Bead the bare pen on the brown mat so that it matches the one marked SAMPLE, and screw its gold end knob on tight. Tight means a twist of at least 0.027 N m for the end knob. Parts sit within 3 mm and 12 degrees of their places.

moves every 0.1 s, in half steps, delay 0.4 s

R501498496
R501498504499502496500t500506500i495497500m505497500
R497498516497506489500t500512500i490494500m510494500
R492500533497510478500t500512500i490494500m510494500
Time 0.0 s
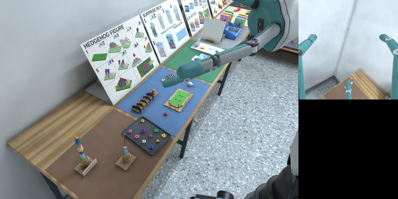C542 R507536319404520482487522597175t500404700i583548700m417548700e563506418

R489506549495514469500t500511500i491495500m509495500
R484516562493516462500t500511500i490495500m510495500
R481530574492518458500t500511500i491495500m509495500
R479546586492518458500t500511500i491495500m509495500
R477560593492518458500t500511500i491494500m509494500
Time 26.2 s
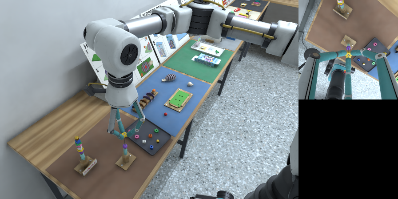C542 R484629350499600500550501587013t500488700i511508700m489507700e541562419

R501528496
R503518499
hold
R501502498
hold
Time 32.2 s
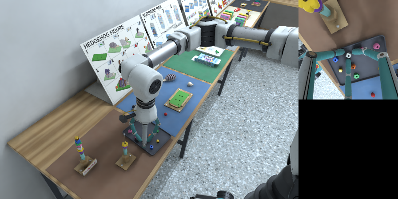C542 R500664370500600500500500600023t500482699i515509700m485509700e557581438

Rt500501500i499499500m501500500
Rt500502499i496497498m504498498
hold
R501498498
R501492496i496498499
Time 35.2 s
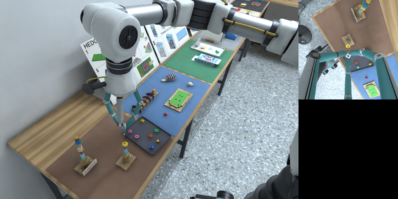C542 R484618351500600500500500600011t500489699i510506700m489506699e541556418

R501526496
R501522496
R501522498
R501524498
R501534498
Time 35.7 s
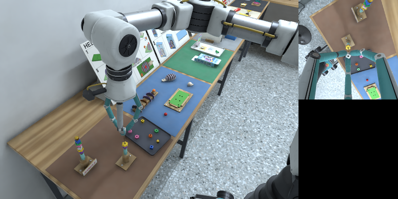C542 R484623350500600500500500600011t500490699i510507699m489506699e541559418

R501542498
R501548496
R501546498
R501536498
R501524498
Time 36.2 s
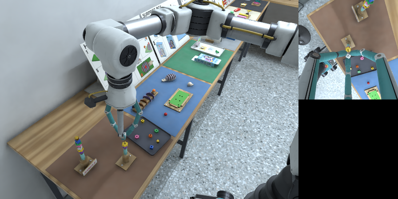C542 R484630350500600500500500600011t500490699i510507699m489506699e541563419

hold
Ri497498499m505500499
hold
hold
hold
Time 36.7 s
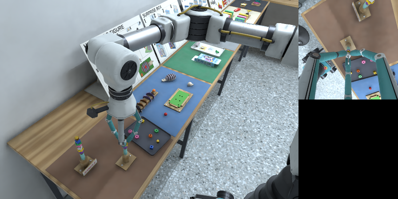C542 R484637350500600500500500600011t500490699i510507699m489506699e541566419

Rt500501499i496499499m503498499
Rt500501500i498499500m501499500
Rt500499500i501500500m500501500
Ri501500500m499501500
Rt500498500i502501500m499501500
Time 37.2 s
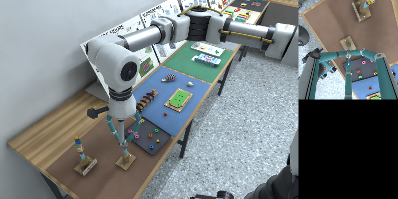C542 R484638350500600500500500600011t500490699i510506700m489507700e541567419

Rt500497500i502501500m498501500
Rt500495500i503502500m496502500
Rt500495500i503502500
hold
hold
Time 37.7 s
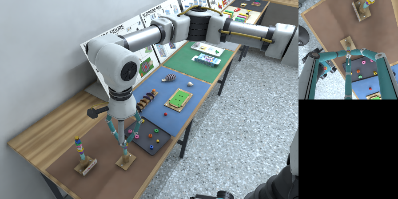C542 R484638350500600500500500600014t500488699i512507700m488508700e541567419

hold
hold
hold
R501492496
R501486496
R501468496500496500500
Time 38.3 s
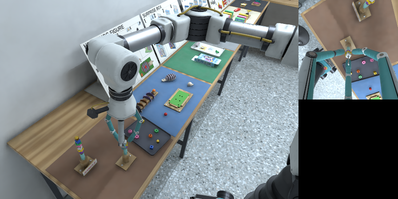C542 R484638350500600500500500600024t500482699i515509700m484510700e541567419

R501450498500492500500
R502424501500488500500
R503404505500484500500
R504398528500480500500
R505404558500478500500
R504440592500478500500
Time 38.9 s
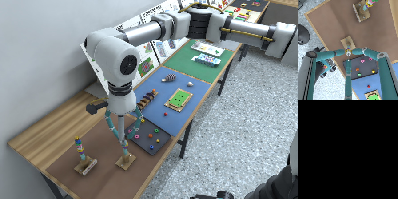C542 R483632350500600500497500600024t500482699i515509700m484510700e541565419

R507482611501480498500
R505538611503480499500
R505576598503478499500
R504606573502478501500
R503620551500478500500
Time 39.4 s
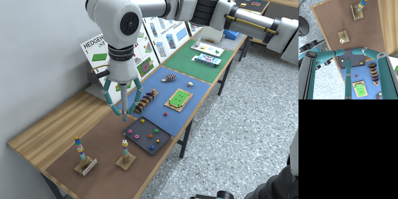C542 R484614364499600499481501598024t500482699i515509700m484510700e547555427

R502626532500478500500
R502626520500478500500
R501614509502478501500
R501598503502480501500
R500574500502482501500
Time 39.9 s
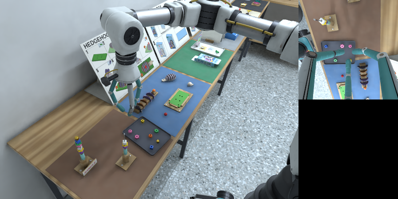C542 R485633380500600500467500594024t500482699i515509700m484510700e553564436

R501552498500484500500
R503530499
R501512496
hold
hold
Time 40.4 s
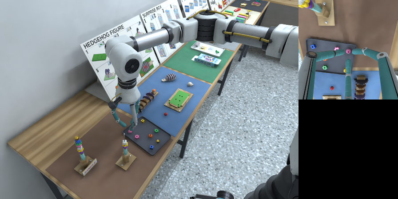C542 R485656382500600500452500588024t500482699i515509700m484510700e555576436

R501498498
hold
R502504501
R503512503
R503520503
R504524501
R503524499
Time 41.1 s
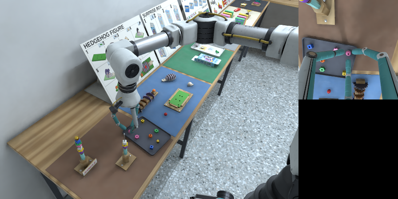C542 R485658382500600500450500587024t500482699i515509700m484510700e555577436

R501518498
R501512498
R501504498
hold
hold
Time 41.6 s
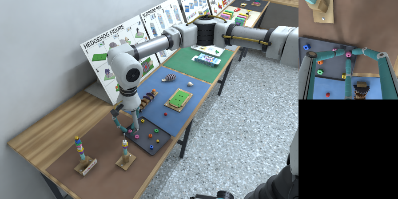C542 R485663383500600500450500587024t500482699i515509700m484510700e556580437

Rt500504500i496497500m504497500
Rt500505500i495497500m505497500
Rt500505500
Rt500505500i495497500m505497500
Rt500500501i499500500m501500500
Rt500502499i496498498m504498498
hold
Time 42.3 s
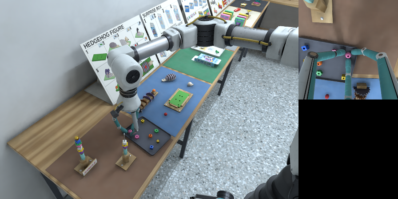C542 R485664383500600500450500587015t500486699i512507700m488507700e556580436

R501494498
R501484498
R501466498
R501448496
R501428496
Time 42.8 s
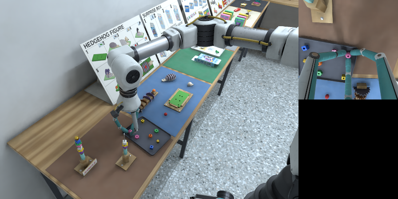C542 R485664383500600500450500587013t500487699i511506699m489507699e556580436

R502410494
R501390490
R502376482e492436498
R500370468
R500374454
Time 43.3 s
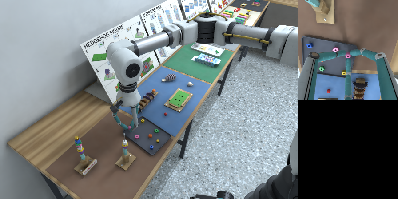C542 R485656383500600500450500587013t500487699i511506699m489507699e555577437

R498386432
R498404415
R498430401
R497456398
R499478405
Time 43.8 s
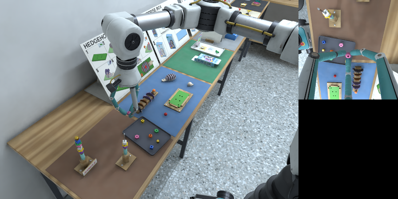C542 R485631378500600500450500587013t500487699i511506699m489507699e553564436

R496492419
R498502439
R499504458
R501504477
Rt500503499i497498499m503497499
